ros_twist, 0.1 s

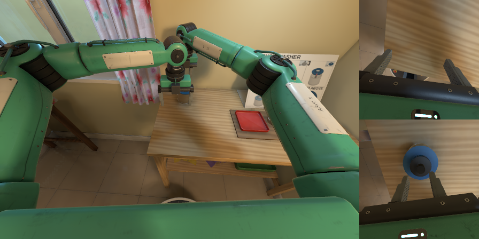R 754 -55 158, 1 0 -100, 1 -100 0, 42. L 542 -1 160, 0 0 -100, 0 -100 0, 110. Camera 135 -3 508, 66 -2 -75, -3 -100 0

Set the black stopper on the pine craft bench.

right_twist: {linear: {x: 0.011, y: -0.018, z: -0.059}, angular: {x: 0.00, y: 0.00, z: 0.00}}
right_gripper: {position: 0.042}
left_twist: {linear: {x: 0.000, y: 0.000, z: 0.000}, angular: {x: 0.00, y: 0.00, z: 0.00}}
left_gripper: {position: 0.110}
